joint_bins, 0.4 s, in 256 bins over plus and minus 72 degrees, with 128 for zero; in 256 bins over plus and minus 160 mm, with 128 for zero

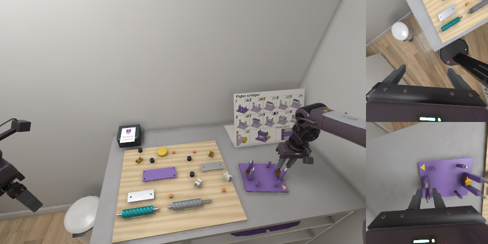R joints 85 72 -112 60 -65 11 -79, 432 -605 106, 0 -1 -100, 33 94 0, 29. L joints 145 46 -140 111 -73 30 98, 454 270 351, 0 0 -100, -71 -70 0, 110. Torso joints 880. Base. Camera 137 -30 741, 73 -25 -64, -32 -95 0

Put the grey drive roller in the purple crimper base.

140 137 134 159 113 115 121 67 128 128 128 127 128 128 128 255 128 128 128 128
